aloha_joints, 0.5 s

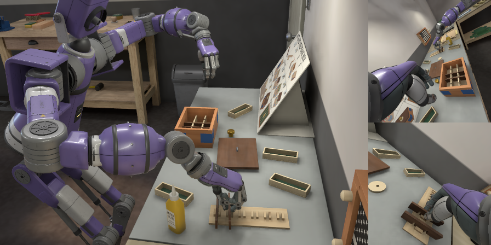R joints 108 64 -89 90 68 -43 27, 616 -330 899, 7 2 -100, 99 12 7, 2, tips 15 39 125, 24 56 126, 6 56 126, -10 40 66. L joints 135 77 -98 109 121 -56 -34, 478 237 1043, 8 -15 -99, -49 86 -17, 22, tips 15 -29 124, 24 -65 125, 6 -66 125, -10 -40 66. Torso joints 397. Base. Camera 688 -1031 1507, -22 86 -46, 98 21 -6
[2.358, 1.348, -1.706, 1.909, 2.106, -0.972, -0.602, 0.23, 0.015, -0.029, 0.124, 0.024, -0.065, 0.125, 0.006, -0.066, 0.125, -0.010, -0.040, 0.066, 1.893, 1.117, -1.554, 1.564, 1.190, -0.752, 0.479, 0.02, 0.015, 0.039, 0.125, 0.024, 0.056, 0.126, 0.006, 0.056, 0.126, -0.010, 0.040, 0.066, 0.397, 0.000, 0.000, 0.000]

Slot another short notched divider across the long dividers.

[2.358, 1.349, -1.706, 1.909, 2.106, -0.972, -0.602, 0.23, 0.015, -0.029, 0.124, 0.023, -0.066, 0.125, 0.006, -0.065, 0.125, -0.010, -0.041, 0.066, 1.922, 1.127, -1.534, 1.580, 1.214, -0.798, 0.464, 0.00, 0.017, 0.058, 0.118, 0.022, 0.047, 0.122, 0.006, 0.047, 0.121, -0.010, 0.040, 0.061, 0.397, 0.000, 0.000, 0.000]
